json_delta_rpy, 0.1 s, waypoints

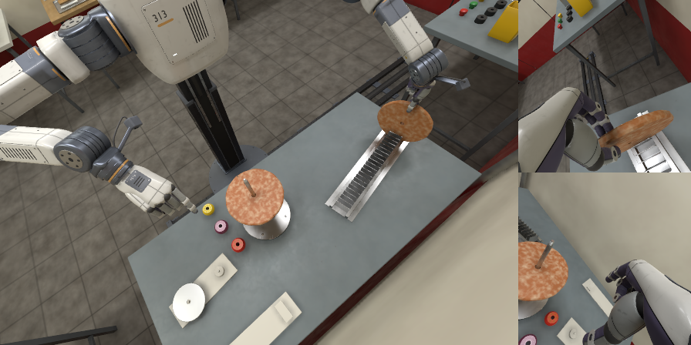R 468 -275 1125, 13 6 -99, 90 41 14, 60, tips 15 -5 124, 15 98 125, 6 43 74, -10 41 66, -21 39 59. L 574 566 922, 3 -13 -99, 21 -97 14, 18, tips 15 -14 124, 20 -47 121, 4 -48 120, -10 -38 59, -21 -38 54. Base. Camera 797 -174 1634, -45 17 -87, 59 80 -15

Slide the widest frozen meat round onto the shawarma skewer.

{"right": {"position": {"x": -0.8, "y": 0.5, "z": -0.3}, "rotation": {"roll": 0.1, "pitch": 0.4, "yaw": 0.0}, "thumb": {"thumb_x": 0.1, "thumb_y": 0.2, "thumb_z": -0.2}, "index": {"index_x": -0.5, "index_y": 1.8, "index_z": -0.2}, "middle": {"middle_x": 0.0, "middle_y": -0.2, "middle_z": 0.1}, "ring": {"ring_x": -0.1, "ring_y": -0.2, "ring_z": -0.3}, "little": {"little_x": 0.6, "little_y": 0.2, "little_z": 0.2}}, "left": {"position": {"x": -0.1, "y": 0.6, "z": -11.6}, "rotation": {"roll": 0.0, "pitch": -0.1, "yaw": 0.0}, "thumb": {"thumb_x": -0.2, "thumb_y": 0.7, "thumb_z": 0.0}, "index": {"index_x": 0.5, "index_y": 0.3, "index_z": -0.3}, "middle": {"middle_x": 0.0, "middle_y": 0.1, "middle_z": 0.0}, "ring": {"ring_x": -0.2, "ring_y": 0.0, "ring_z": -0.2}, "little": {"little_x": 0.5, "little_y": -0.1, "little_z": 0.6}}, "base": {"forward": 0.0, "left": -0.8, "turn_left": 0.0}}
